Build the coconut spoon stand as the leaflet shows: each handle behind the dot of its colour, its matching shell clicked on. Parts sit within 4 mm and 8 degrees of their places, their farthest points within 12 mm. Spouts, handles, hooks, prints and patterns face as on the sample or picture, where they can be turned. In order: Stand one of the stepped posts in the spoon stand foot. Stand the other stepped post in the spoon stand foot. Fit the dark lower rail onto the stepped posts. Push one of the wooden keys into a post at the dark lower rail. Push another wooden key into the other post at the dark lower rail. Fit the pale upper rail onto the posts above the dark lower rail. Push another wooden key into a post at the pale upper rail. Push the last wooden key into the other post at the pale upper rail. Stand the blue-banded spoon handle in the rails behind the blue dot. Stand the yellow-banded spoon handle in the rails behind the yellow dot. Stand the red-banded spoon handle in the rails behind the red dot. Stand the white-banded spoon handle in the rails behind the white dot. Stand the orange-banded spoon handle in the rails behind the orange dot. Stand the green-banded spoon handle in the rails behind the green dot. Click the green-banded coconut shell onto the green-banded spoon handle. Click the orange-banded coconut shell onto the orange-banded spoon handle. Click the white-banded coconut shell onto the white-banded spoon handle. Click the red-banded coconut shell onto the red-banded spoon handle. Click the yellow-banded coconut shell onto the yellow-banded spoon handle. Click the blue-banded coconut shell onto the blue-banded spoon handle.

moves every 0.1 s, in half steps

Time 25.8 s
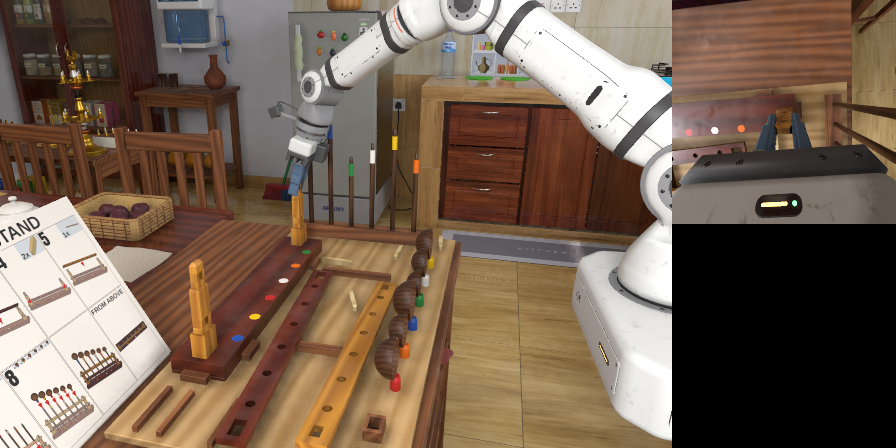C522 R476599544472596507527501596019e555500484

hold
R501502499
hold
hold
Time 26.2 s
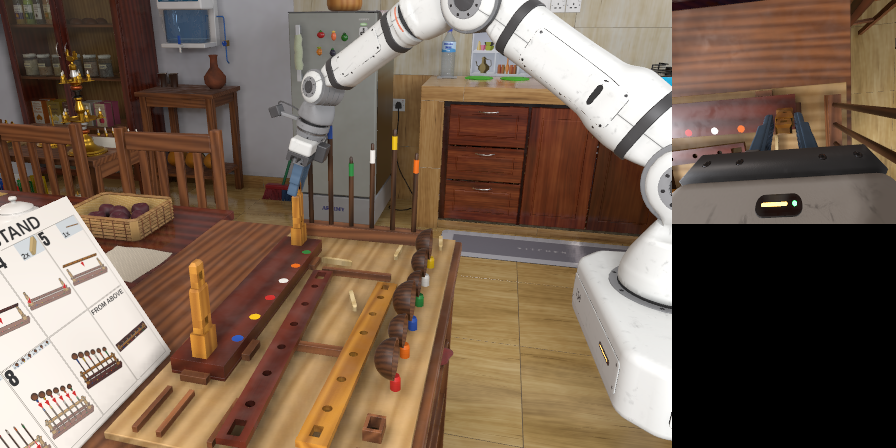C522 R476599544472596507527501596029e555500484

hold
hold
R506484498
R510468496
R516448494
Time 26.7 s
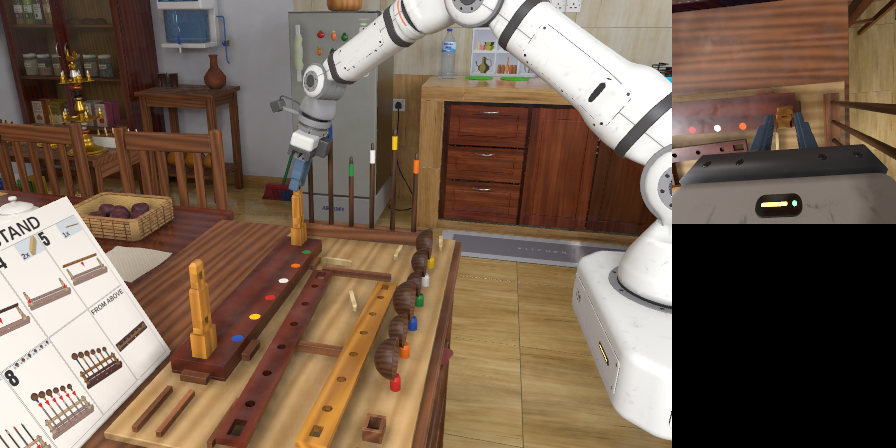C522 R477595543472596507527501596029e556498483

R518442490500502500500
R516452473496512498500
R510472451492522497524
R503496434489530496500
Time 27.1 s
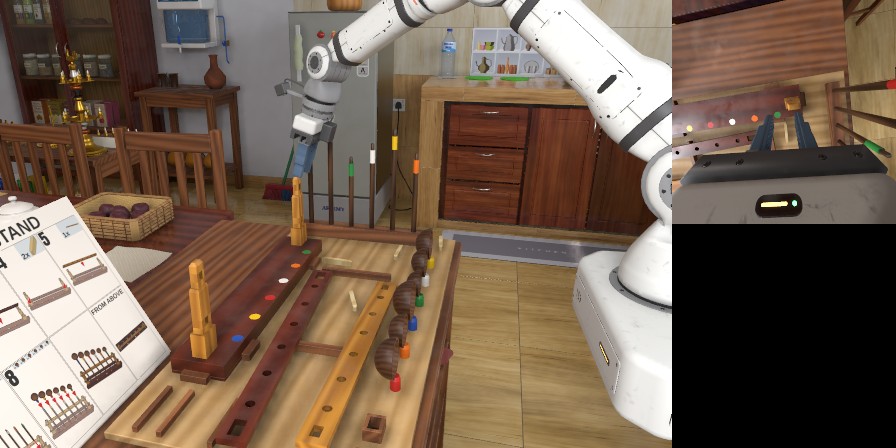C522 R479586537474596507537503593034e560491478

R499510426489534496500
R500522422488538495500
R499526421489538494500
R499530421489538494500
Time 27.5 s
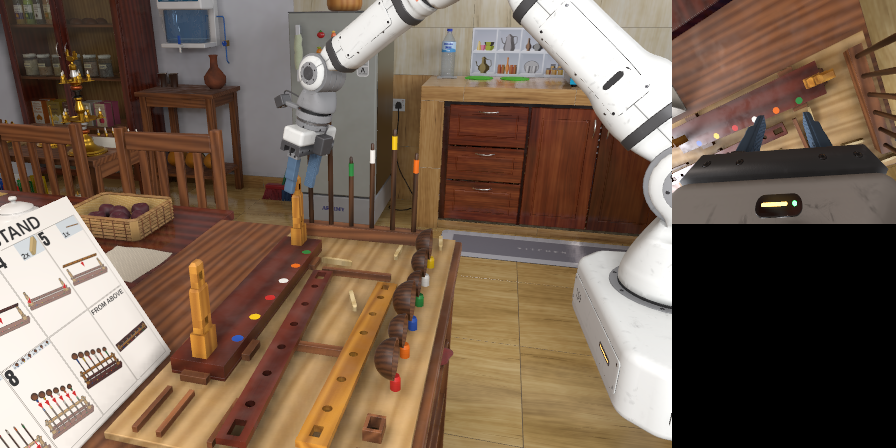C522 R479591521479598506560508580053e559487471

R498532422490538495500
R500534422490538495500
R500536422490538495500
R500536422490538495500
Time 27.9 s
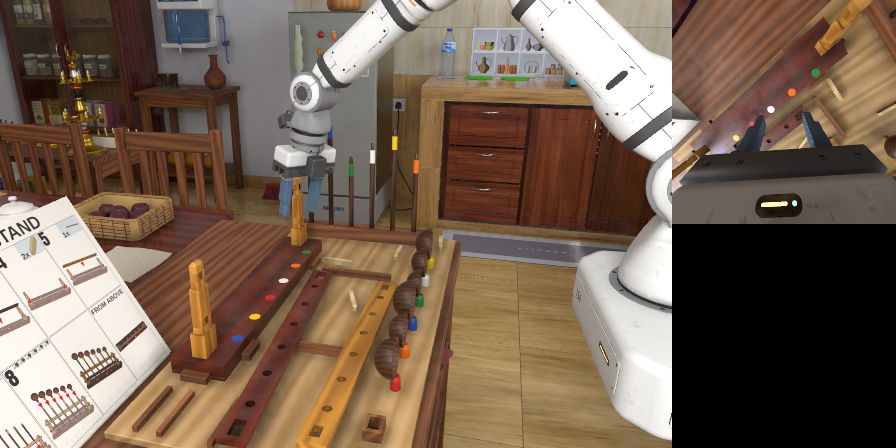C522 R479598505484599504579510560053e556485465

R498536422492540494500
R498536422492540494500
R499536421492538494500
R500536422493538495500
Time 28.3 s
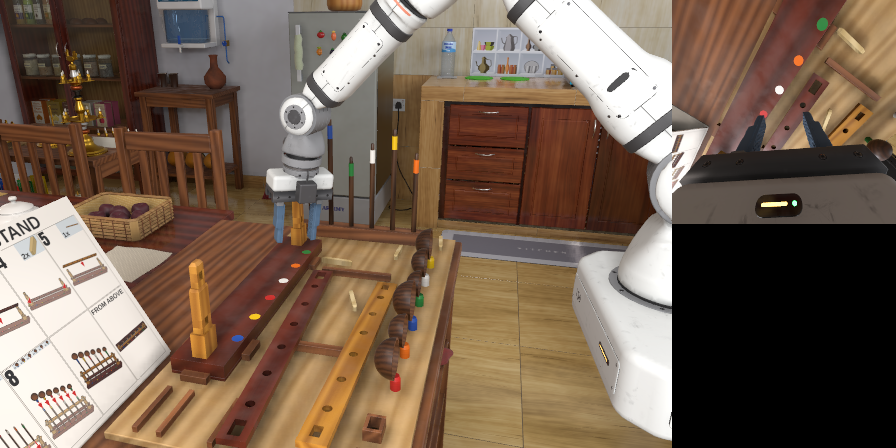C522 R479605489490599503593509536053e552486459

R500536422495538494500
R499536423495538494500
R499536423495540494500
R499534423495540494500
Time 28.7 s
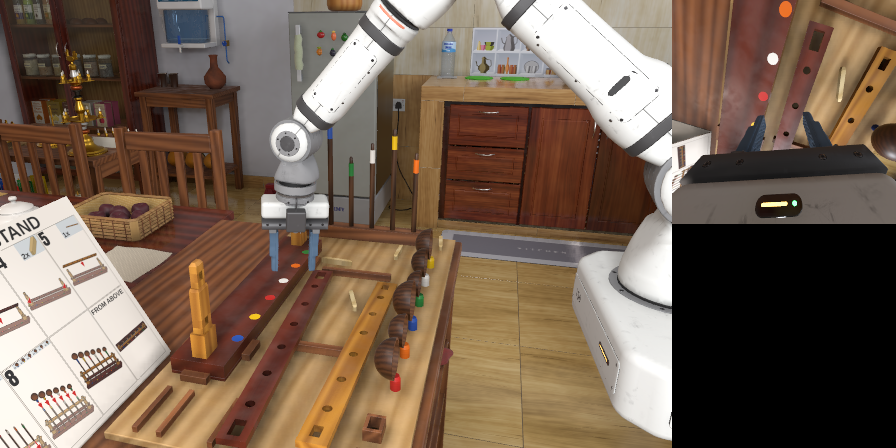C522 R479612474495600502599505509053e547488452

R498534422495538494500
R499536423495538494500
R500532431498536494500
R500524446498528494500
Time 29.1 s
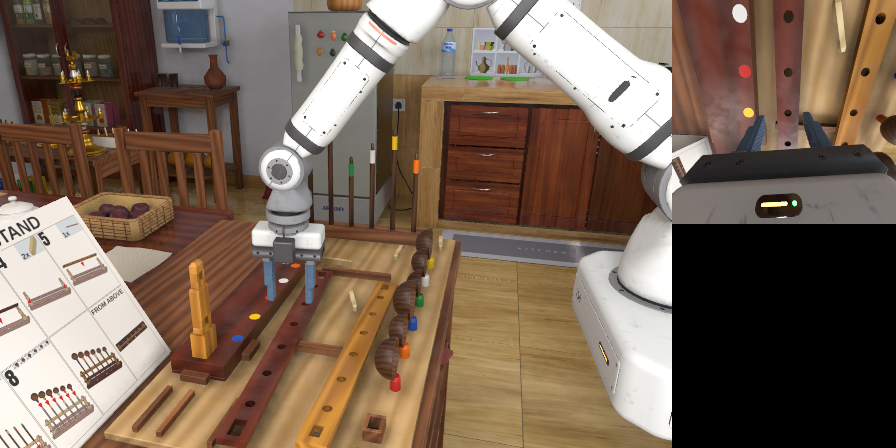C522 R479619459500600501599500483053e543491445

R499516463497518497500
R500508482
R500502494500502500500
hold
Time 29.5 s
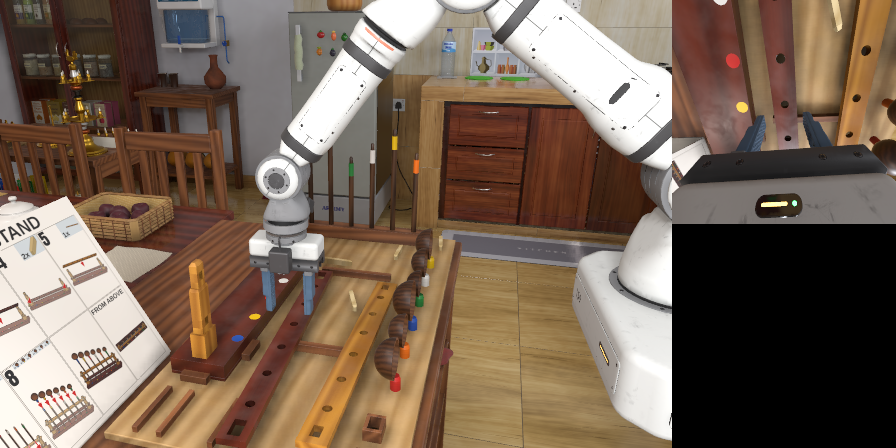C522 R479621455501600500598499478053e541492443

hold
hold
R503512500
R504526502
R504544502
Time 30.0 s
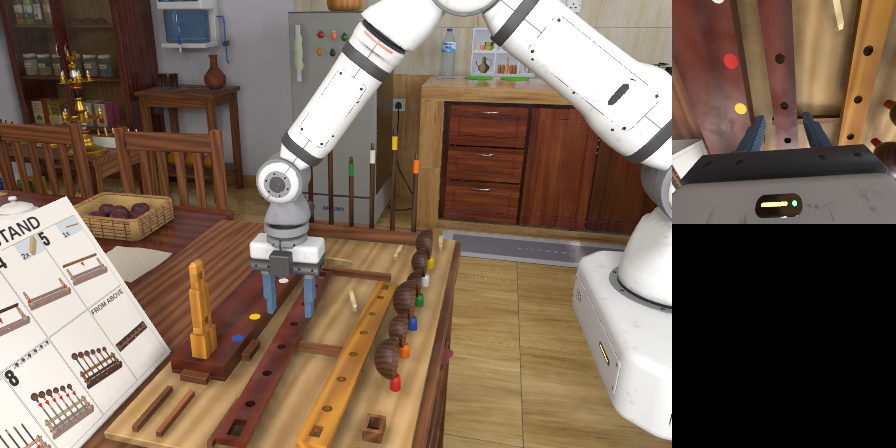C522 R479623455501600500598499478053e540493443

R503550500
R503546500499500501500
R501536499
R501520501
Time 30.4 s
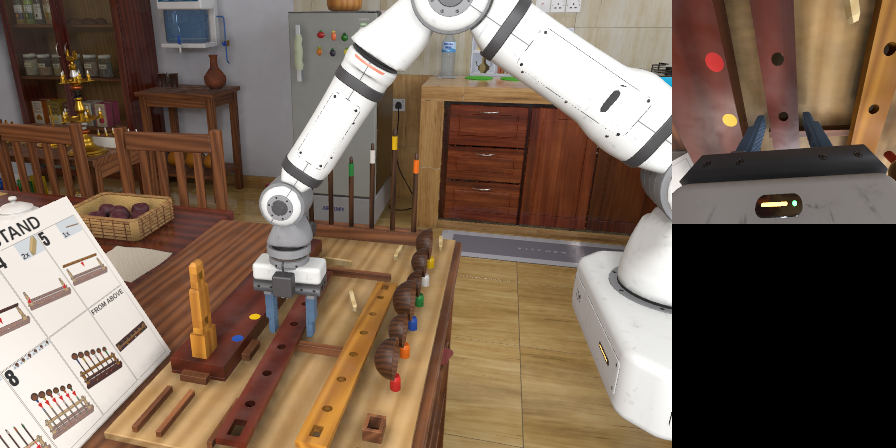C522 R480632456500600499598500478053e536499445

R500506500
hold
R500498500500500500460
R500500500500500500460
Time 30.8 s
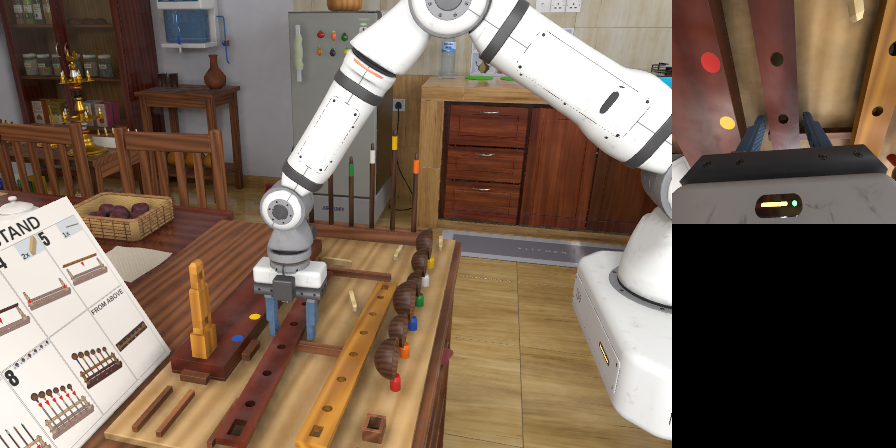C522 R480633456500600499598500478053e536499445

R500500500500500500460
R501500499500500500460
R501498499500500500460
R500498500500500500490
